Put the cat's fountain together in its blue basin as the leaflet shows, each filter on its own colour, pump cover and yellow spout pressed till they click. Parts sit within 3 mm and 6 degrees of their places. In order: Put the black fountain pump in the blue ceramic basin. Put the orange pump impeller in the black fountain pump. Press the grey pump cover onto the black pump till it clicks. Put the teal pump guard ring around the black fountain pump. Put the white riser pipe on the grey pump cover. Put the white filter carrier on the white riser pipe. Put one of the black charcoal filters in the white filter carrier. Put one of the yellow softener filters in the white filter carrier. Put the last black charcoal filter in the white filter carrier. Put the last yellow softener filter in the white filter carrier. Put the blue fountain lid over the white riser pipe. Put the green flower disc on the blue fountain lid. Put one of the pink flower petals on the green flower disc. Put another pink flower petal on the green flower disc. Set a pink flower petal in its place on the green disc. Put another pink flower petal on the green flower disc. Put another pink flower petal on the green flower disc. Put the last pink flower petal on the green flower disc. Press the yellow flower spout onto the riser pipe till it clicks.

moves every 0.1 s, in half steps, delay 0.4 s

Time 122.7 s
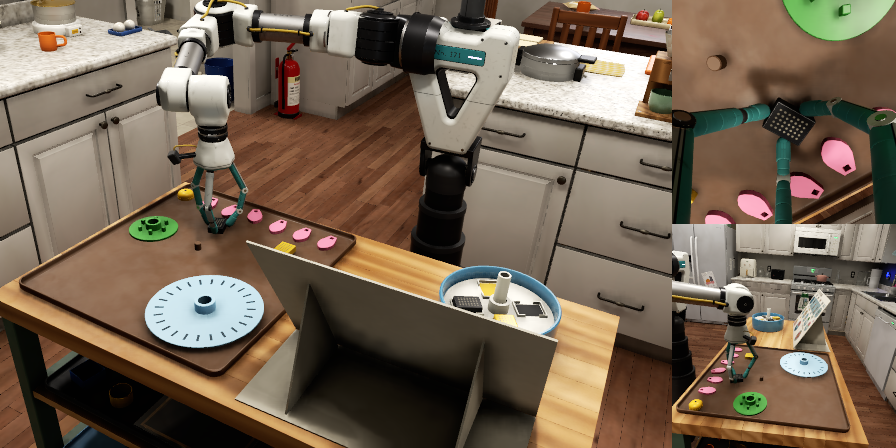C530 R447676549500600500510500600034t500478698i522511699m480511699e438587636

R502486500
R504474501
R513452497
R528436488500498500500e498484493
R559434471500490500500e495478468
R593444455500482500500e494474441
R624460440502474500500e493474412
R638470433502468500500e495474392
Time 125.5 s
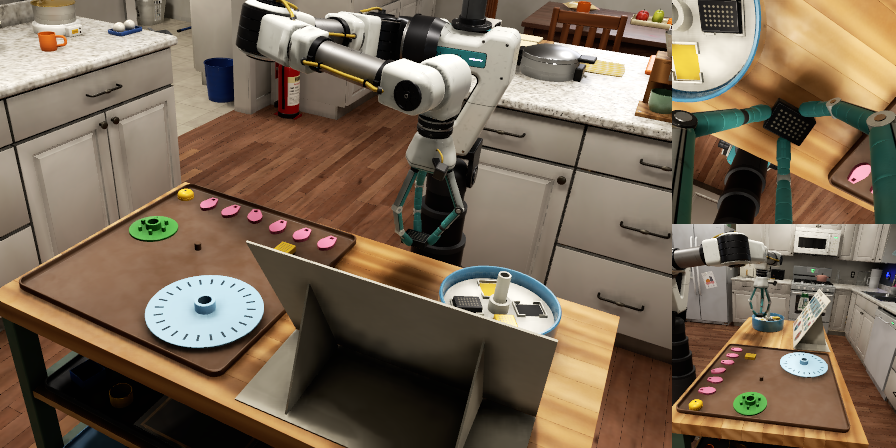C530 R552646496500600501409500542033t500479698i522512699m480511699e476569546

R647506431498462500500
R637522435498468500500
R609546448498476500500
R579566462498484500500
R546576478
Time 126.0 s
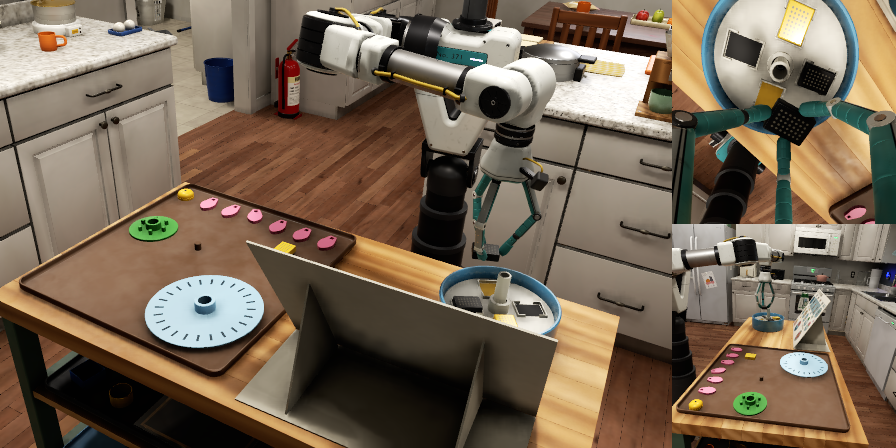C530 R581643482500600501401499511033t500479698i522512699m480511699e504569531

R523576489t500505498i486496496m515496495
R509560498
R504540501
R501522502
R500510502t500504499m515495496
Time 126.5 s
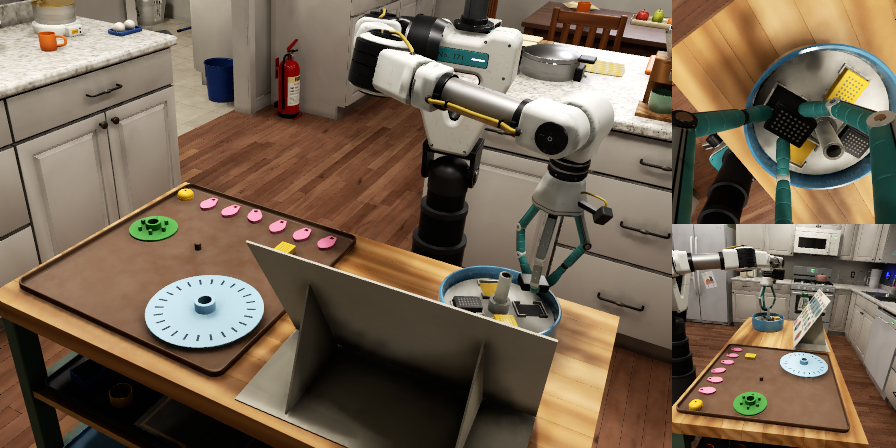C530 R599653473499600501400499497032t500480698i521511699m480511699e527576526

Ri486497496
R500500502
hold
hold
hold
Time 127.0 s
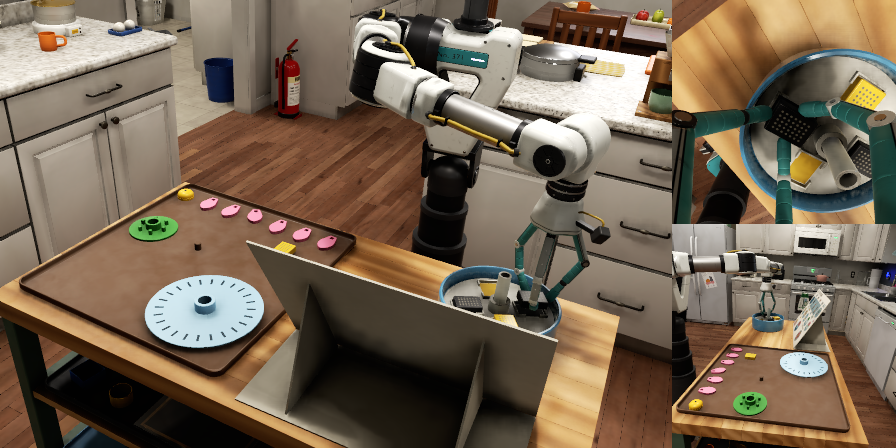C530 R600660473500600500400500497032t500480697i521511699m480512698e528581525

Ri485497496
R499498504
hold
hold
hold
hold
